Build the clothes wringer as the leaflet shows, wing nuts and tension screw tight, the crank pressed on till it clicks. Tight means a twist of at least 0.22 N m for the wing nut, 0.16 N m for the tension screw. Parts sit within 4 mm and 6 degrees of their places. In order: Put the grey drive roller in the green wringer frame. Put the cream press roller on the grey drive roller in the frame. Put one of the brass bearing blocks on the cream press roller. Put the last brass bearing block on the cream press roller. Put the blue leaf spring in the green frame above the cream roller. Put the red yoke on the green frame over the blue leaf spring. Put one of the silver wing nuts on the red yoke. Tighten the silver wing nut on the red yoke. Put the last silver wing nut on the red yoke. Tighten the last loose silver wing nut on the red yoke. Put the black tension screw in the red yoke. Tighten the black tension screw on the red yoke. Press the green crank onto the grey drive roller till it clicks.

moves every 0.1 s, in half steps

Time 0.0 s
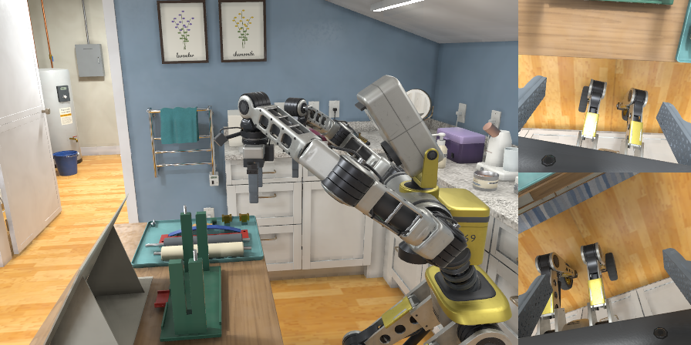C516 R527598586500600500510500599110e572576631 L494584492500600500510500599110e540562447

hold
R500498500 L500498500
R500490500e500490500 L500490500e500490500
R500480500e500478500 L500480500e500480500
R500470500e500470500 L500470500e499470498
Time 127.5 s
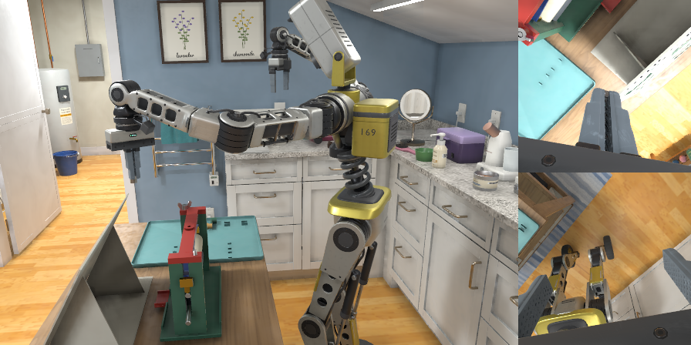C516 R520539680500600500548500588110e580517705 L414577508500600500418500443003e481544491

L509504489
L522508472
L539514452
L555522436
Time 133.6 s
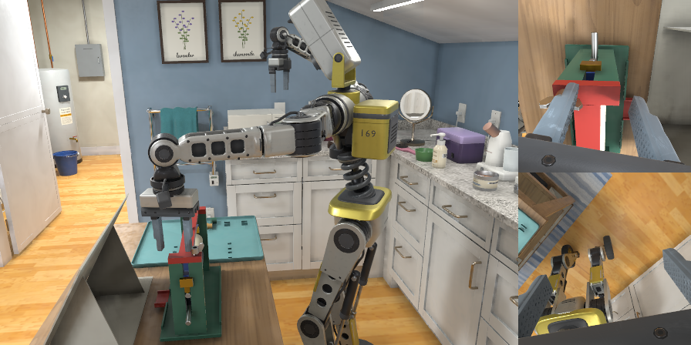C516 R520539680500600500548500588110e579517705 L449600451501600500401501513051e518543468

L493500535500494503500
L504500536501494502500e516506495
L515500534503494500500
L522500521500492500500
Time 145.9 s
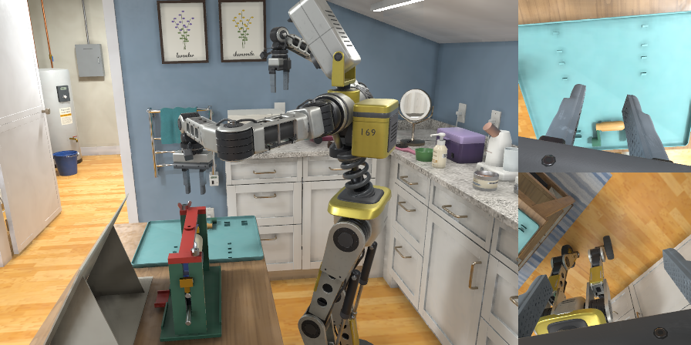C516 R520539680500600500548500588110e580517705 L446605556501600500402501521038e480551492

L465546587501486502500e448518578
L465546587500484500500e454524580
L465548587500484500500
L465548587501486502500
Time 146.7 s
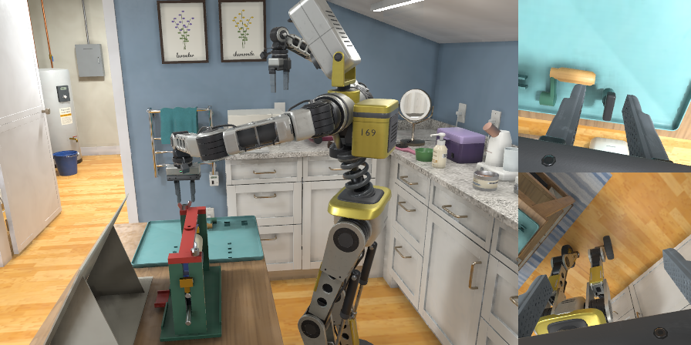C516 R520539680500600500548500588110e580517705 L431626595501600499400501497038e465561533

L472538570501490502500
L481526546501492502500
L488512524
L493504507
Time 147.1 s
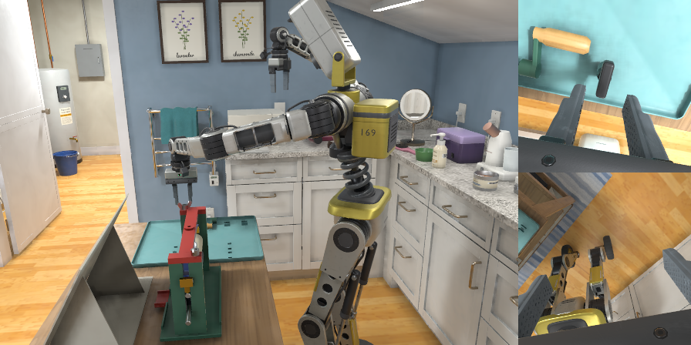C516 R520539680500600500548500588110e580517705 L426632606500600500400500491038e465564547

hold
hold
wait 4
L502500499
hold
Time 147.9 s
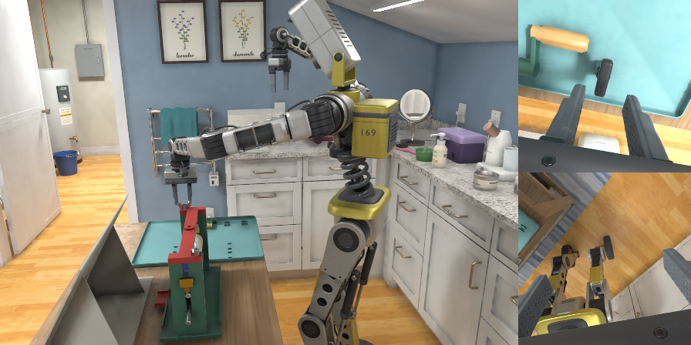C516 R520539680500600500548500588110e580517705 L426632606500600500400500491038e465564547

hold
hold
L500512500500500500496
L500524500500502500491
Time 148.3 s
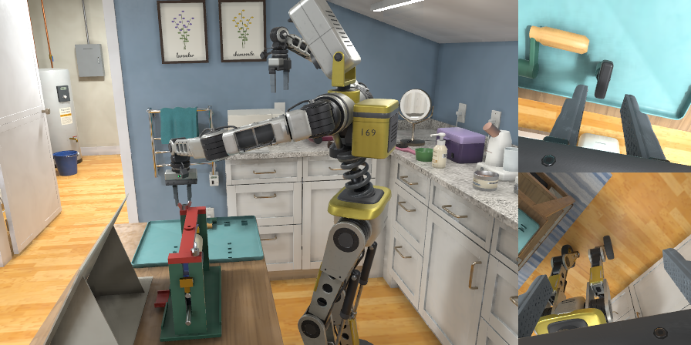C516 R520539680500600500548500588110e580517705 L426634606500600500400500491029e465565547

L502540499
L502548499
L501542502
L500532500
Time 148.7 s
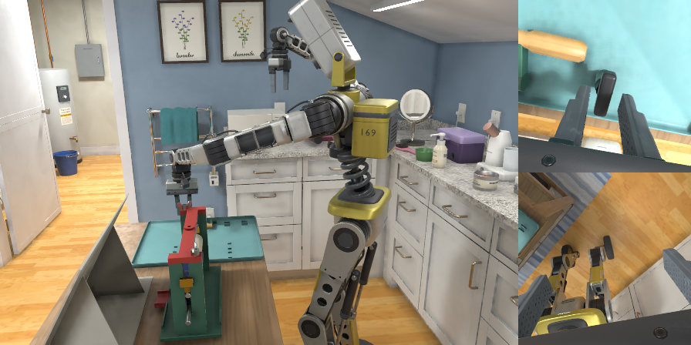C516 R520539680500600500548500588110e580517705 L426643606500600500400500492029e467569549

L500522500
L500514500
L500506500
hold
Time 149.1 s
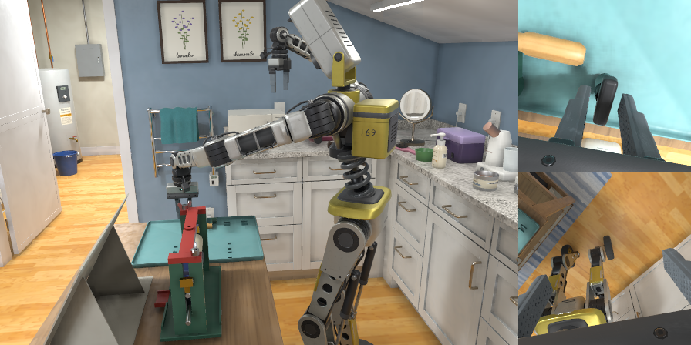C516 R520539680500600500548500588110e580517705 L427646606500600500400500492029e468571550

hold
hold
L500500500500500500471
hold
hold
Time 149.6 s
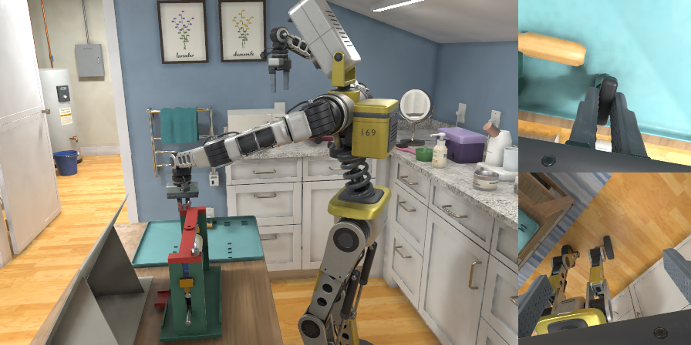C516 R520539680500600500548500588110e580517705 L427646606500600500400500492013e468571550

hold
L500494500
L500486500
L498470501
L500452500
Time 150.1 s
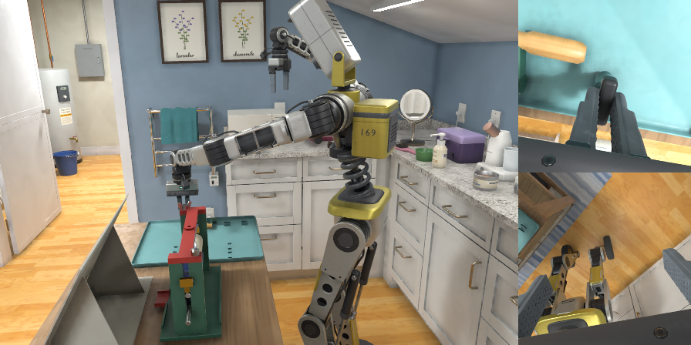C516 R520539680500600500548500588110e580517705 L426642606500600500400500492013e467569549

L500448500
L499460498
L500476500
hold
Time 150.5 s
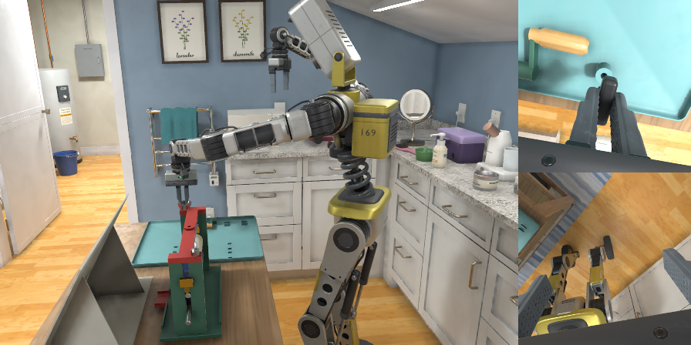C516 R520539680500600500548500588110e580517705 L426633606500600500400500492013e465565547

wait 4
L501500502
hold
hold
hold
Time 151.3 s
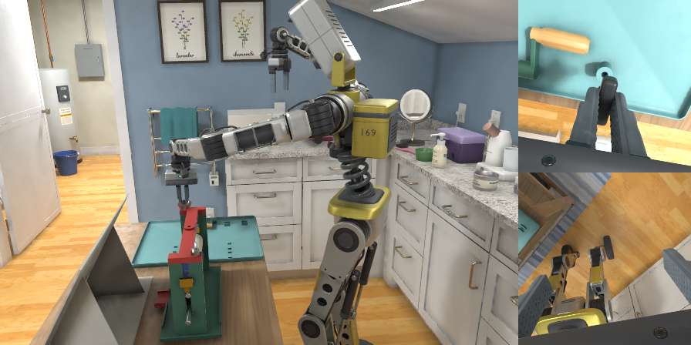C516 R520539680500600500548500588110e580517705 L426633606500600500400500492013e465565547

L503490488
L506476471
L509454451
L513438433
